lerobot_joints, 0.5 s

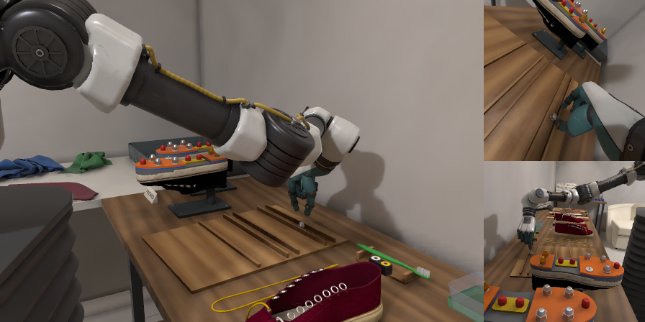R joints 21 58 62 83 -70 -54, 438 -598 63, -2 1 -100, 90 44 -1, 13, tips 15 27 124, 15 66 126, 7 44 74, -10 40 66, -21 39 60. Torso joints 340. Base. Camera -496 -360 418, 97 -9 -24, -10 -100 -1
{"j1.pos": 20.9, "j2.pos": 58.2, "j3.pos": 62.5, "j4.pos": 82.5, "j5.pos": -70.5, "j6.pos": -53.6, "grip.pos": 14, "thumb_x.pos": 14.9, "thumb_y.pos": 26.8, "thumb_z.pos": 124.4, "index_x.pos": 15.5, "index_y.pos": 66.4, "index_z.pos": 125.6, "middle_x.pos": 6.6, "middle_y.pos": 44.1, "middle_z.pos": 74.0, "ring_x.pos": -9.6, "ring_y.pos": 40.4, "ring_z.pos": 66.2, "little_x.pos": -21.3, "little_y.pos": 38.8, "little_z.pos": 59.7, "t1.pos": 339.7, "forward.pos": 0.0, "left.pos": 0.0, "turn_left.pos": 0.0}

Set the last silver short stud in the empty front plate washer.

{"j1.pos": 19.7, "j2.pos": 57.4, "j3.pos": 61.6, "j4.pos": 83.1, "j5.pos": -68.3, "j6.pos": -56.0, "grip.pos": 14, "thumb_x.pos": 15.1, "thumb_y.pos": 27.2, "thumb_z.pos": 124.4, "index_x.pos": 15.3, "index_y.pos": 66.7, "index_z.pos": 125.7, "middle_x.pos": 6.6, "middle_y.pos": 44.0, "middle_z.pos": 74.0, "ring_x.pos": -9.5, "ring_y.pos": 40.4, "ring_z.pos": 66.5, "little_x.pos": -20.9, "little_y.pos": 38.8, "little_z.pos": 59.0, "t1.pos": 339.7, "forward.pos": 0.1, "left.pos": 0.2, "turn_left.pos": 0.0}
